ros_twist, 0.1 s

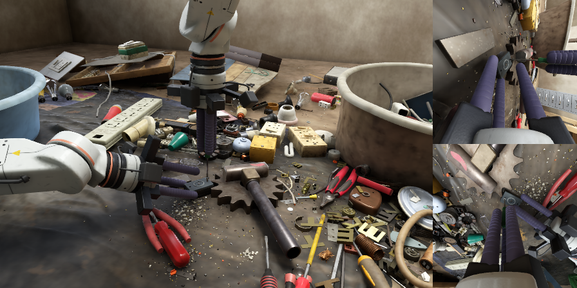R 730 -104 107, 0 0 -100, -81 -59 0, 11. L 697 -77 32, 70 -56 -44, 35 -27 90, 40. Camera 186 -320 388, 85 31 -42, 35 -94 2

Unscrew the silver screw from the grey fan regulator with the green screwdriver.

right_twist: {linear: {x: 0.000, y: 0.000, z: 0.000}, angular: {x: 0.00, y: 0.00, z: -1.78}}
right_gripper: {position: 0.009}
left_twist: {linear: {x: 0.000, y: 0.000, z: 0.000}, angular: {x: 0.00, y: 0.00, z: 0.00}}
left_gripper: {position: 0.028}
